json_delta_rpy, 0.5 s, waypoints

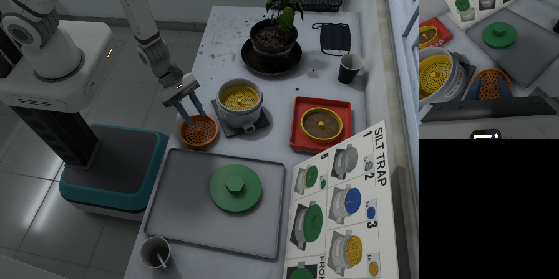R 526 -95 81, 55 -42 -72, -60 -80 0, 37. Base. Camera 746 -618 819, -19 51 -84, 97 21 -9

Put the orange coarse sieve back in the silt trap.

{"arm": {"position": {"x": -0.6, "y": -0.5, "z": -57.5}, "rotation": {"roll": 0.0, "pitch": 0.0, "yaw": -0.2}}, "base": {"forward": 0.1, "left": 0.0, "turn_left": 0.0}}
